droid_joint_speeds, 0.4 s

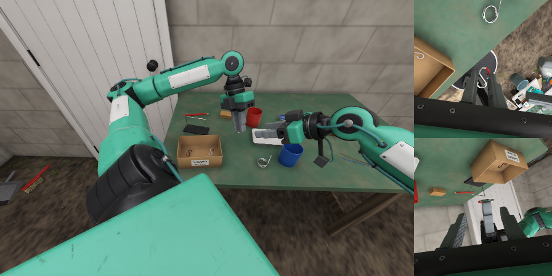R joints 88 -1 -83 88 -71 44 -20, 453 310 226, -24 80 -55, -97 -23 9, 56. L joints 33 82 -17 118 114 -95 45, 426 389 191, -4 -43 -90, 16 -89 42, 17. Torso joints 552. Camera 99 75 549, 38 63 -68, 85 -52 0

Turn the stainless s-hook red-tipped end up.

[-0.08, -0.17, -0.06, -0.13, -0.05, -0.15, 0.09, 0.49, 0.09, -0.10, -0.03, -0.04, 0.01, -0.06, 0.22, 0.88, 0.000]
